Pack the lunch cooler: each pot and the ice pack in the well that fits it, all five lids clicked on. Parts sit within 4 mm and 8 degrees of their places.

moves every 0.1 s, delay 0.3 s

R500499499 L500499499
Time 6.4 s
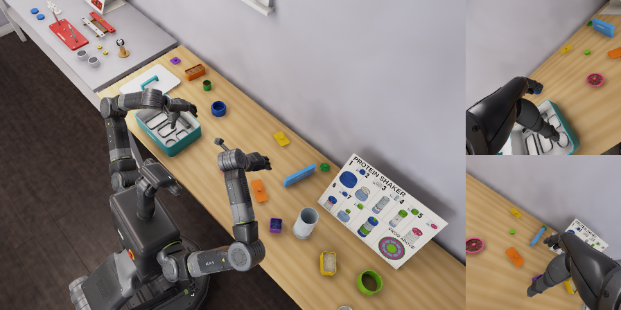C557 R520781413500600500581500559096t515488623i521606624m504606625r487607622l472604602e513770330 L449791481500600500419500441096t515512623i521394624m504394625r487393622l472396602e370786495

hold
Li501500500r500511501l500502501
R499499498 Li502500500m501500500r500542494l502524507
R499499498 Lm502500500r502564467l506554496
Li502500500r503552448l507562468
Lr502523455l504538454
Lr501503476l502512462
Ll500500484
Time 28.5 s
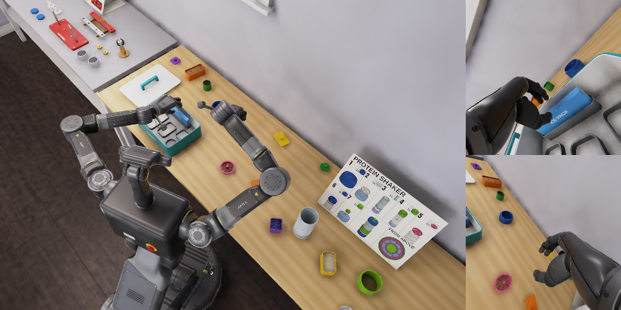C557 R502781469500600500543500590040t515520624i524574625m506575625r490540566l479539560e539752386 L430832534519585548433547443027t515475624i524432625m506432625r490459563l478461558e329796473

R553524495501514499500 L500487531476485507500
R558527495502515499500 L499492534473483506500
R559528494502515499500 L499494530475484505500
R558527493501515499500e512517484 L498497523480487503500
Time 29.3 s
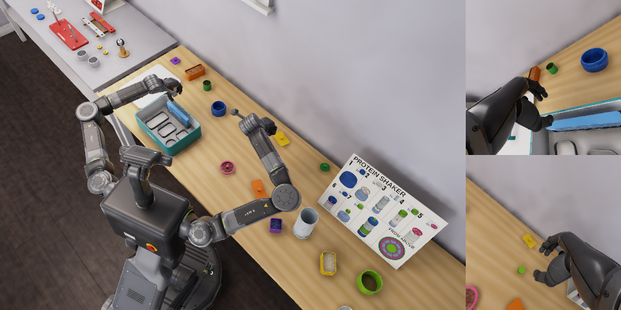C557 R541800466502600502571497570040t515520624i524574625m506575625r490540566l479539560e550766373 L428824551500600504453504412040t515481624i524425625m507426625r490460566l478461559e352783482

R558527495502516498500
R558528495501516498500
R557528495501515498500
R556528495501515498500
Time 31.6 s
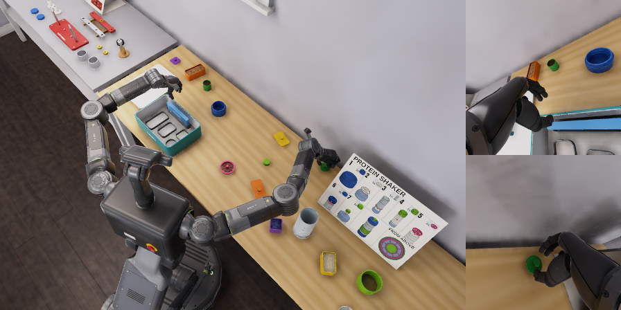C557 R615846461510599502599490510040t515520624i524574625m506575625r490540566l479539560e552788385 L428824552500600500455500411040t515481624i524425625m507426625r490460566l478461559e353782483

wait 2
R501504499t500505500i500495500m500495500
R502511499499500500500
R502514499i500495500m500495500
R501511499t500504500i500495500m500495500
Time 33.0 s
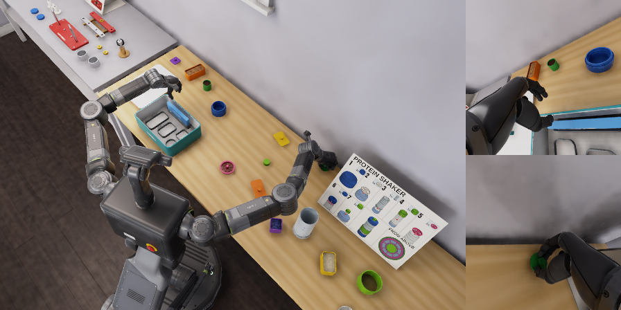C557 R616851461510599501599490510018t515528624i524561626m506561625r490540566l479539560e552791387 L428824552500600500455501410040t515481624i524425625m507426625r490460566l478461559e353782483

Rt500506500i500499500
Rt500502499i499497499m500498499
R499500499t500506498i499495498m499495498r500500499l500500499
R499498499t501510496i498492497m499493497r500500497l500500497
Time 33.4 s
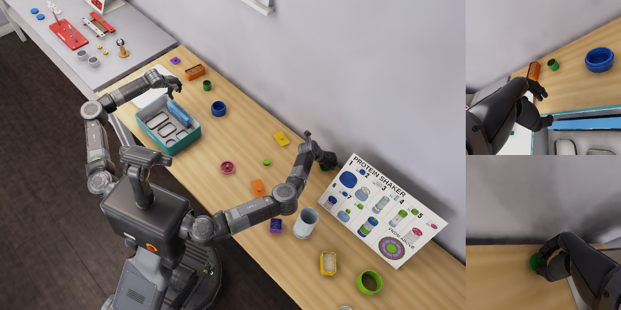C557 R616851461510599501599490510012t515531625i524557626m506560626r490540566l479539560e552791387 L428824552500600500455501411040t515481624i524425625m507426625r490460566l478461559e353782483

R499494499t501512496i498492497m500493497
R498485499r500500497
R496475500i499493498m500495498r500500497l501501498
R487466502500498500500l501501498
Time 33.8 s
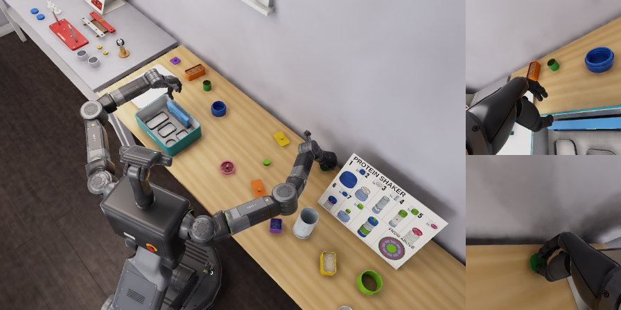C557 R616851461510599501599490510010t515532624i524556626m506559625r490540565l479539559e552791387 L428824552500600500455500411040t515481624i524425625m507426625r490460566l478461559e353783483

R473460506500494500500r500500497l501501498
R458461510500491501500r500500497l500500498
R446469513500489501500
R439481515500487501500r500501497l500500498
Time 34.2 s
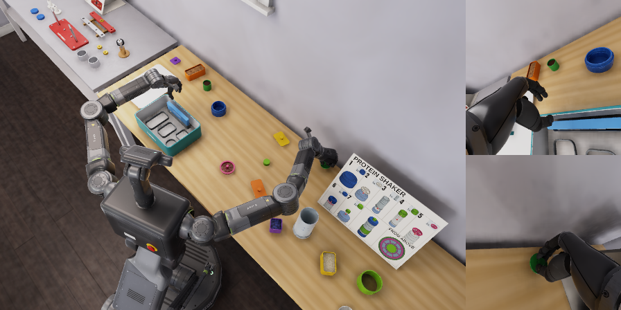C557 R614843461510599501599490511010t515533624i524556626m506558625r490540562l479540556e552787385 L428824552500600500455500411040t515481624i524425625m507426625r490460566l478461559e353782483

R436489516500486502500
R435495516499486502500e497492503
R435498518499486502500r500501499l500501498e495491510
R435500521499485502500
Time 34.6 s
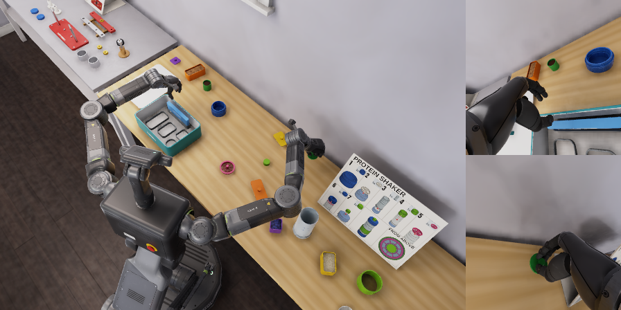C557 R591830467509600503595490528009t515533624i524556626m506558625r490540558l479541553e553780379 L428824552500600500455500410040t515481624i524425625m507426625r490460566l478461559e353782483

R437500524499486502500
R439500528499485502500r499501499
R441499531500485502500
R443499533500486502500
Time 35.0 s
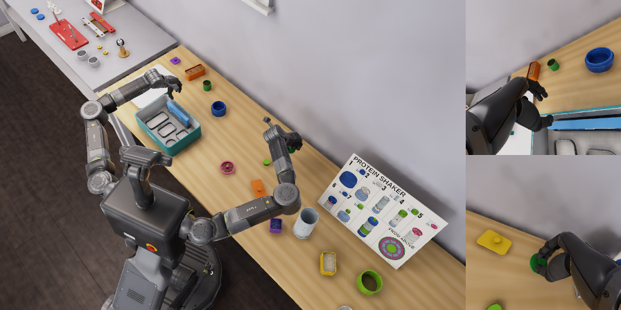C557 R568830474507600503589492544009t515533624i524556626m506558625r490541557l478541551e552777382 L428824552500600500455500411040t515481624i524425625m507426625r490460566l478461559e353783483

R445499536499486501500
R447500539499486501500e475497540
R449499541500486501500
R450499543500486502500
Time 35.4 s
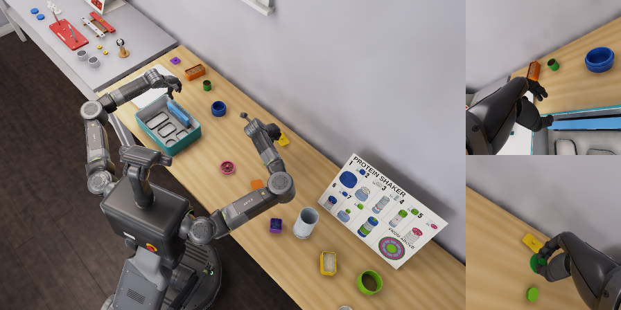C557 R543830486504600503578495562009t515533624i524556626m506558625r490542556l478542551e546776393 L428824552500600500455500411040t515481624i524425625m507426625r490460566l478461559e353782483

R452499545500486502500
R454500545500486501500
R455499545499486501500
R459499542500487500500
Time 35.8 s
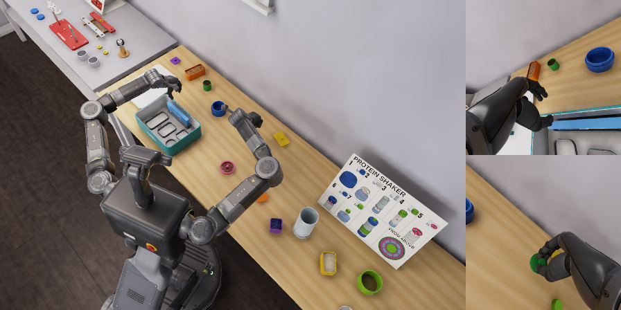C557 R522830504502600502565497576009t515533624i524556626m506558625r490542556l478542551e535776410 L428824552500600500455500411040t515481624i524425625m507426625r490460566l478461559e353783483

R466499536500489500500
R475499526500492500500
R484498517501495501500
R493498508
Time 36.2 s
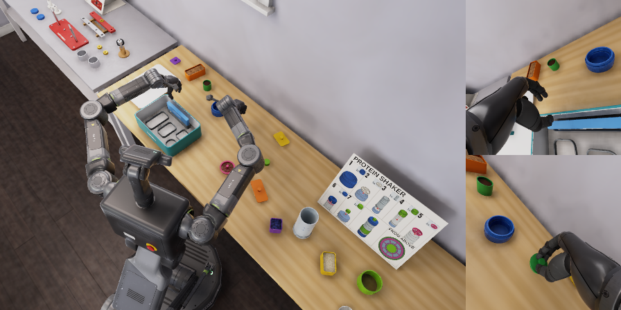C557 R503830523500600500548500587009t515533624i524556626m506558625r490542556l478542551e518780425 L427824552500600500455500411040t515481624i524425625m507426625r490460566l478461559e353783483

R498499502501499500500
hold
hold
hold
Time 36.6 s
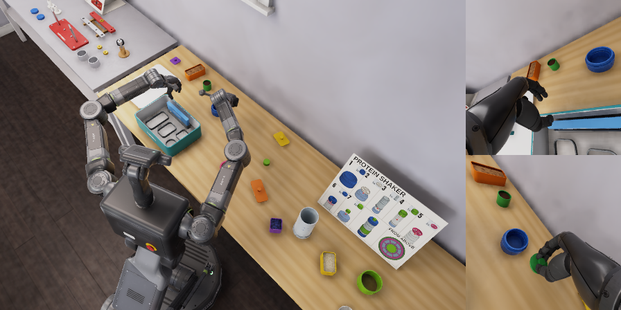C557 R495830531499600500541500591009t515533624i524556626m506558625r490542556l478542551e507783431 L427824552500600500455500411040t515481624i524425625m507426625r490460566l478461559e353782483

hold
hold
R502499497
R503499497t502512497r500501500
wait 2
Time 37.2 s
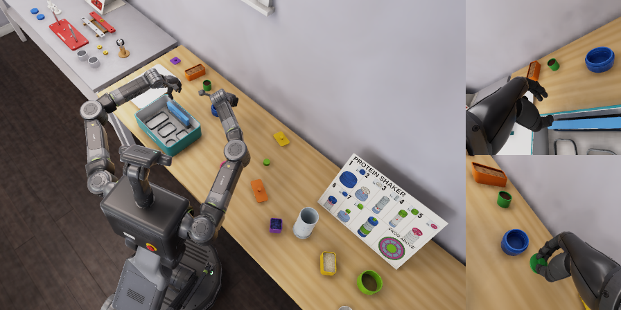C557 R495830531500600501541500591009t515533624i524556626m506558625r490542556l478542551e507783432 L428824552500600500455501411040t515481624i524425625m507426625r490460566l478461559e353782483

hold
B500501499
B502506498
B504513495
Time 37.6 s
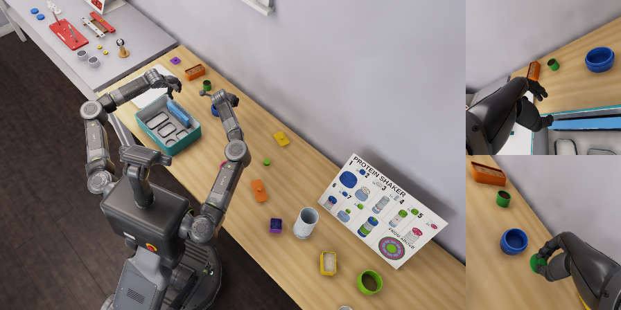C557 R496830531500600501541500591009t515533624i524556626m506558625r490543556l478542551e508783431 L428824552500600500455500411040t515481624i524425625m507426625r490460566l478461559e353782483

B506521491
B509528488
B511535485
B513541482
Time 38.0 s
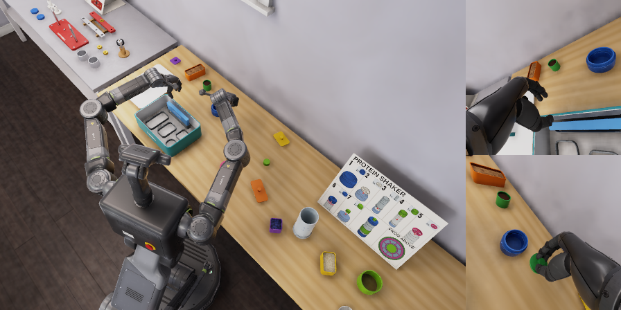C557 R495830533499600501542500591009t515533624i524556626m506558625r490543556l478542551e505783433 L427824555500600501454501411040t515481624i524425625m507426625r490460566l478461559e351783487

B515547479
R499498499 B517552478
B518556476
B519559475
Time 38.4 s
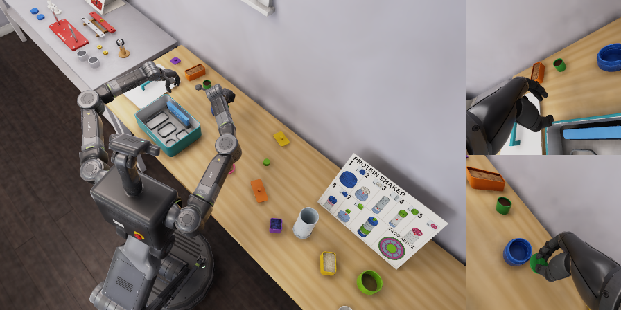C557 R490830541500600501546500589009t515533624i524556626m506558625r490543556l478542551e495783441 L423824566500600501450501414040t515481624i524425625m507426625r490460566l478461559e344783502

B520563473
B521566472
B521566471
B521566471
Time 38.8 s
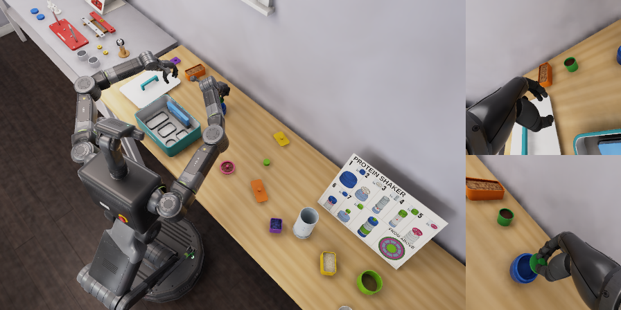C557 R483830554500600501553500585009t515533624i524556626m506558625r490543556l478542551e481783454 L419824584500600500443501418040t515481624i524425625m507426625r490460566l478461559e335783526

B521565472
B521564472
B521562473
B519559475
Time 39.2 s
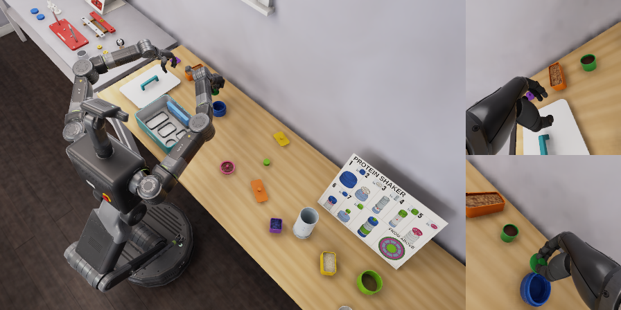C557 R477830568500600501560500580009t515533624i524556626m506558625r490543556l478542551e467783468 L415824604500600500437500423040t515481624i524425625m507426625r490460566l478461559e327783552

B518556476
B516551478
B514546480
B512540483
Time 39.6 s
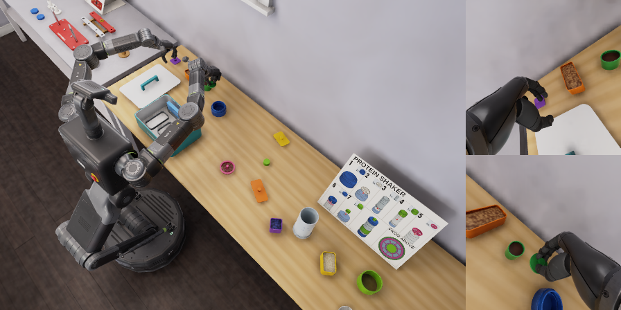C557 R473831581500600501565500576009t515533624i524556626m506558625r490543556l478542551e458783479 L414825620500600500432500427040t515481624i524425625m507426625r490460566l478461559e323782572

B511533485
B509526489
B506519492
B503512495
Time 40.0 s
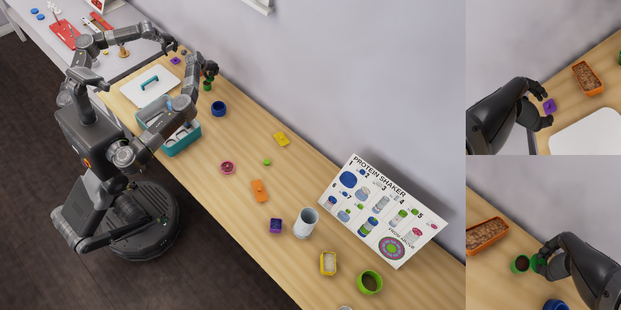C557 R471830591500600501569500572009t515533624i524556626m506558625r490543556l478542551e449783491 L414824633500600500428500431040t515481624i524425625m507426625r490460566l478461559e320782591

hold
hold
hold
hold
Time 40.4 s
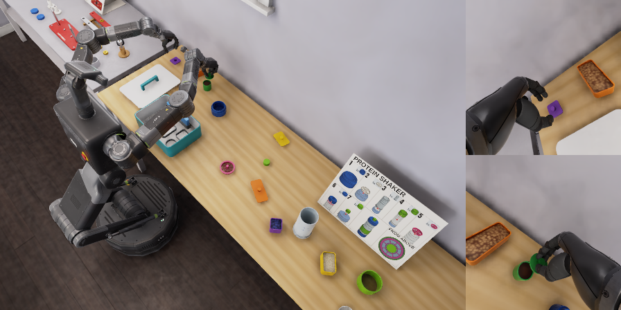C557 R470830595500600501571500571009t515533624i524556626m506558625r490543556l478542551e446782496 L414824638500600500426500433040t515481624i524425625m507426625r490460566l478461559e319782600

hold
hold
hold
Ri498493497m500496499
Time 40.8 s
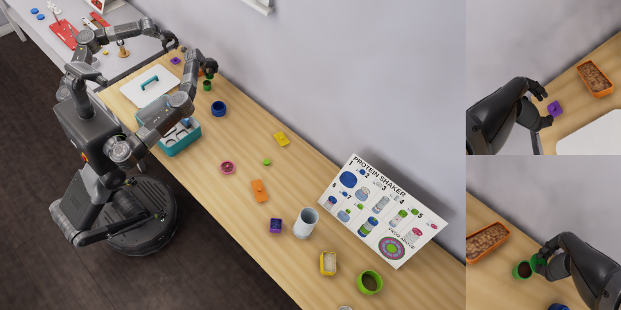C557 R470830594500600501571500571009t515533624i524556626m506558625r490543556l478542551e446783497 L414824638500600500426501432040t515481624i524425625m507426625r490460566l478461559e319782600

hold
hold
R499499498
R493501496
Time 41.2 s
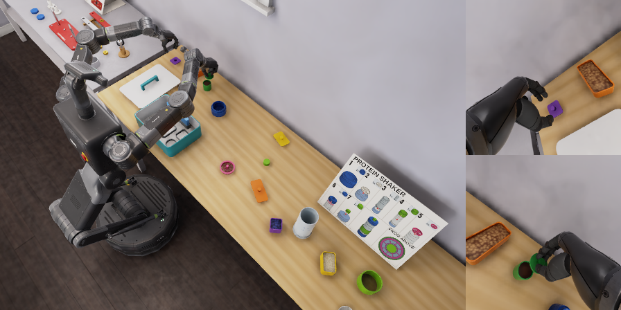C557 R470830594500600501571500571009t515533624i524556626m506559625r490543556l478542551e446783497 L414824638500600500426500432040t515481624i524425625m507426625r490460566l478461559e319783600

R489504494500499500500
R490508494
R494511496
R497508497499500500500
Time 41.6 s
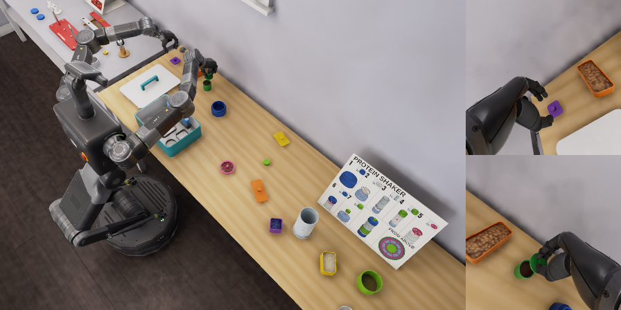C557 R468831594500600501571500571010t515533624i524556626m506559626r490543556l478542551e446782496 L414824638500600500426500432040t515481624i524425625m507426625r490460566l478461559e319782600

hold
hold
hold
hold
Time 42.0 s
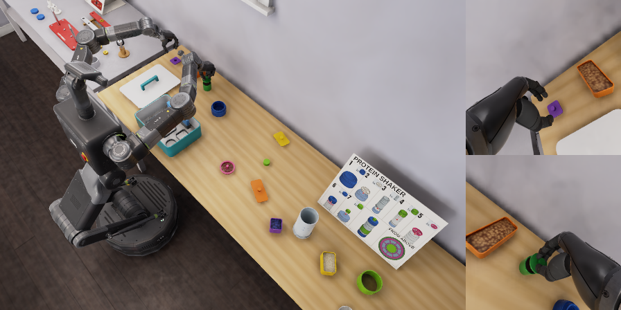C557 R466835593500600500570500571010t515533624i524556626m506559626r490543556l478542551e448783495 L414824638500600500426500432040t515481624i524425625m507426625r490460566l478461559e319783600

R500504499501500501500
R500509499502500501500
R500512499502500501500
R500511499
R500511498
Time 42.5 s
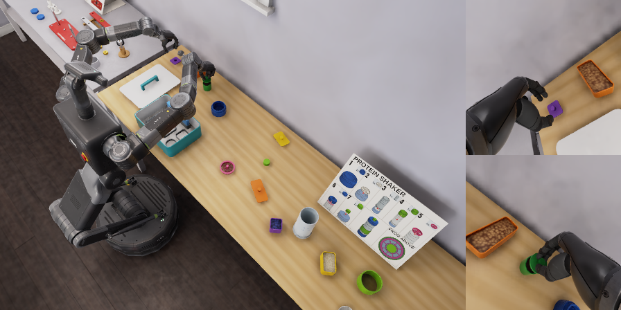C557 R466837593499600501570500571009t515533624i524556626m506559626r490543556l478542551e448784495 L414824638500600500426501432040t515481624i524425625m507426625r490460566l478461559e319783600

R499510498
R499509498
R500509498
hold
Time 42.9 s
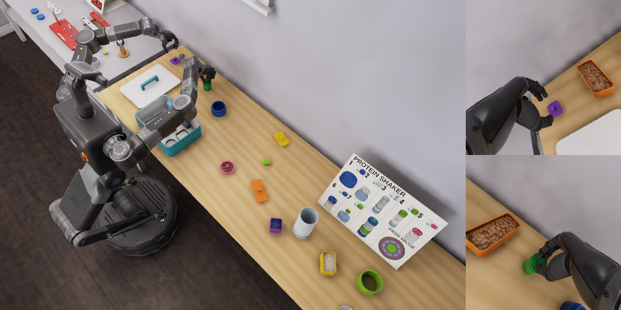C557 R466841593499600502570500571010t515533624i524556626m506559626r490543556l478542551e448786495 L414824638500600500426500432040t515481624i524425625m507426625r490460566l478461559e319783600

hold
R500508499
hold
hold
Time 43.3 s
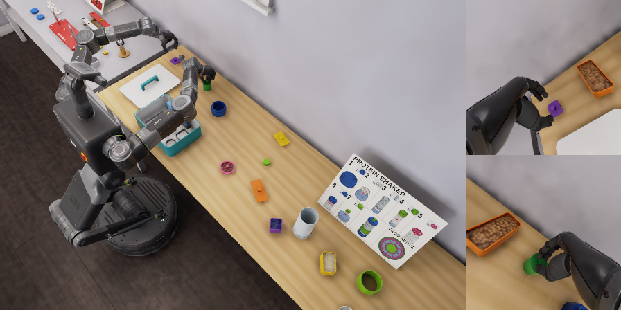C557 R466842593499600502570499572009t516533624i524556626m506558625r490543556l478542551e449787495 L413824638501600500426501432040t515481624i524425625m507426625r490460566l478461559e319783600

R500503498 L501504503
R500497498 L501510508
R500491498 L502522516500499500500
R499482498 L502530520500498500500
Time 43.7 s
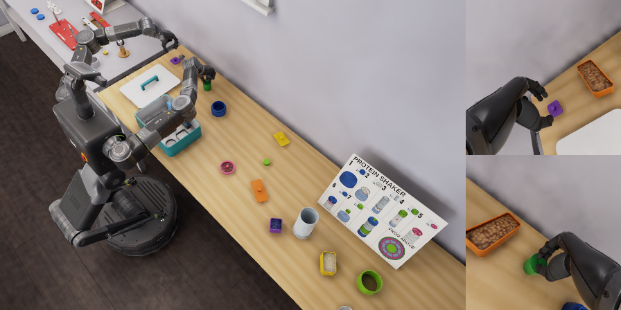C557 R466842593499600502570499571009t516533624i524556625m506558625r490543556l478542551e448787495 L414824638500600500426501432040t515481624i524425625m507426625r490460566l478461559e320783600

R496471495501498500500 L501536518
R493462491501496500500 L500535513
R485458481500491501500i499494498m499495498 L500527506
R475458471499485502500 L501517502
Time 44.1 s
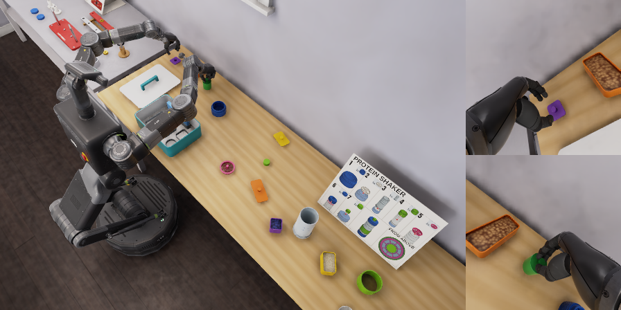C557 R466837593499600502570500572010t516533624i524556626m506559626r490543556l478542551e448786495 L415835645500600500427500431040t515481624i524425625m507426625r490460566l478461559e322787600

R468465463499480503500 L501507499500499500500
R463474459499478503500
R461482458499476503500
R461488458498476503500
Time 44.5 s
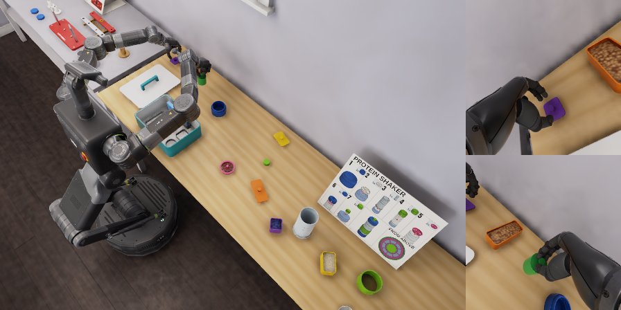C557 R458821585497600501558500582009t516533624i524556626m506559626r490543556l478542551e453777486 L415845648500600500427500431040t515481624i524425625m507426625r490460566l478461559e324793601

R461491457498476503500
R460493457498476504500
R459494457497475504500
R460494457497475503500e508502480
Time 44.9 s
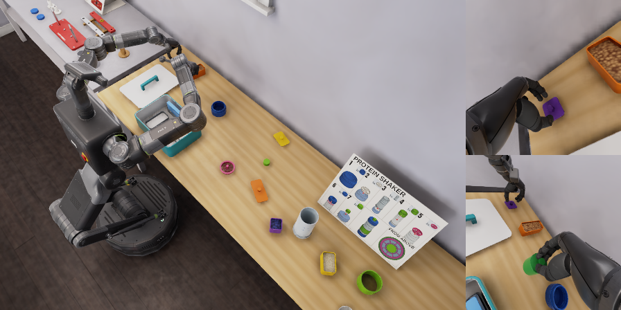C557 R443815568494600498528503596009t516533624i525556626m506559626r490543556l478542551e461773471 L415846648500600500428500431040t515481624i524425625m507426625r490460566l478461559e325793601

R460494457497476502500e506501481 Le501496499
R461494458497477502500e505503485
R466495463497479502500e504504490
R472496470498483502500e502503494
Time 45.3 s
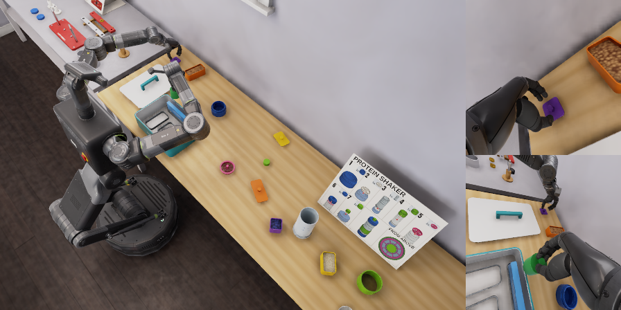C557 R424812549492599492490507599009t516533624i525556626m506559626r490543556l478542551e466774458 L415846648500600499428500431040t515481624i524425625m507426625r490460566l478461559e325793601

R481497480498488502500
R487498487498492501500
R494499493
hold
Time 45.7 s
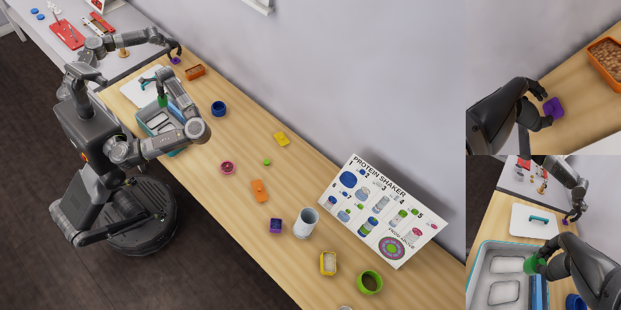C557 R413811536493599488467509594009t516533624i525556626m506559626r490543556l478542551e467775455 L415846648500600500428500431040t515481624i524425625m507426625r490460566l478461559e325792600

R500499498500500501500
R500499499
hold
hold
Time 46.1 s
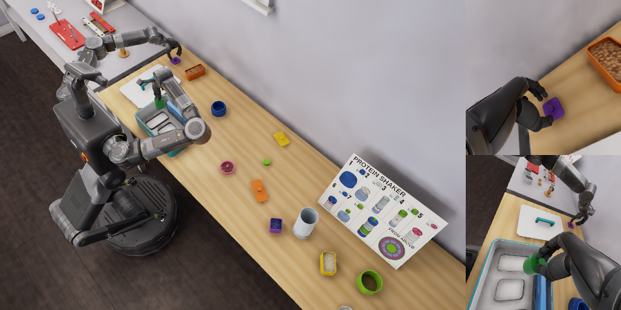C557 R411811535493599487463510593009t516533624i525556626m506559626r490543556l478542551e467776455 L415846648500600500428500431040t515481624i524425625m507426625r490460566l478461559e325792600

hold
R499500499 L500498499
R499500500
hold
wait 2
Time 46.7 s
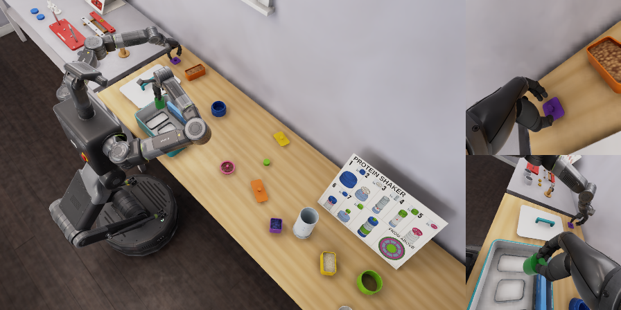C557 R411811535492599487463510593009t516533624i525556626m506559626r490543556l478542551e467776455 L415846648500600500428500431040t515481624i524425625m507426625r490460566l478461559e325792600

L499504498501500500500t500495500i500505500m500505500
L499510498
L499513498t500495500i500505500m500505500
L500511499t500496500i500506500m500505500
L500506499t500496500i500505500m500505500
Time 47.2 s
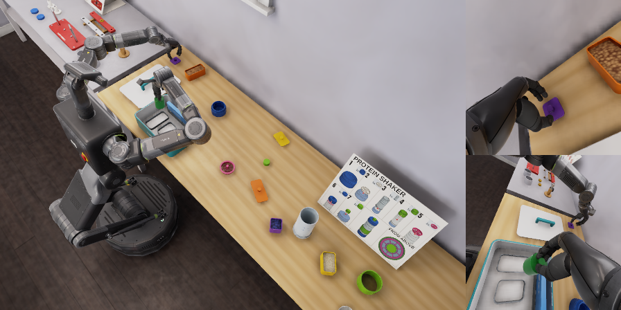C557 R411811535492599487463510593009t516533624i525556626m506559626r490543556l478542551e467776455 L415847648500600500428500431035t515479624i524428626m507428625r490460566l478461559e325793601

Lt500496500i500506500m500505500
Lt500496500i500506500m500505500
L499498499t500496500i500506500m500505500
Lt500496500i500506500m500505500
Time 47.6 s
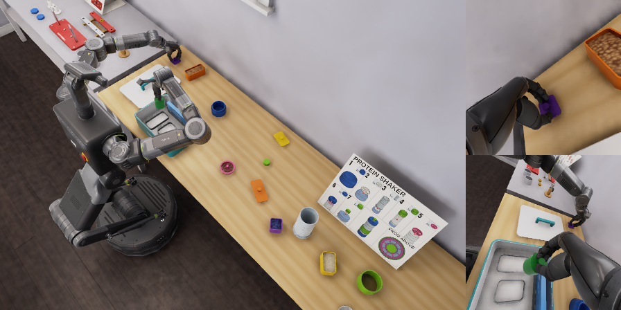C557 R411811535492599487463510593009t516533624i525556626m506559626r490543556l478542551e467776455 L415851648500600500428500431025t515474624i524434626m507434625r490460566l478461559e325795601

Lt500496500i500506500m500505500
Lt500495500i500506500m500506500
Lt500497499i499502499m500501499
Lt500492498i499503498m499502498r500500499l501500499
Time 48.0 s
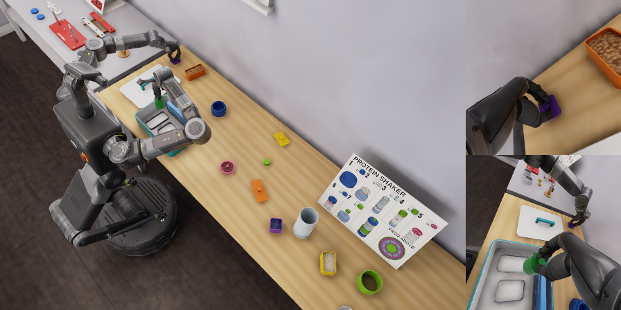C557 R411811535492599487463510593009t516533624i525556626m506559626r490543556l478542551e467776455 L415851648500600500428500431013t515469625i524441626m507440626r490460566l478461559e325795601

Lt501488496i498504498m499504497r500500497l501500497
Lt501488496i499505498
L500496498t501488497i499506498m500506498r500500497
L500492498t501489497i499507498r500500497l501499498
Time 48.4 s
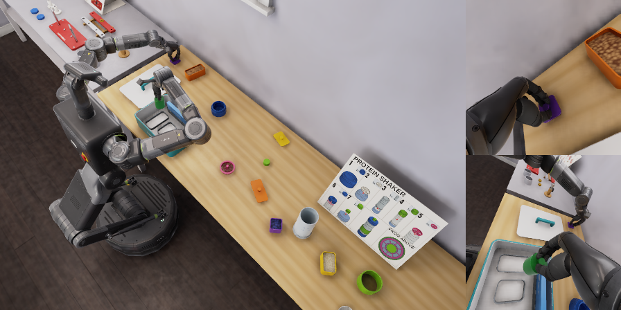C557 R411811535492599487463510593009t516533624i525556626m506559626r490543556l478542551e467776455 L415851648500600500428500431012t515469625i524443626m507442625r490460566l478461559e325795601

L501486497l501499498
L502480494500501500500r500500497l500499498
L507473486500503500500
L513466476501505500500r500499497l500500498
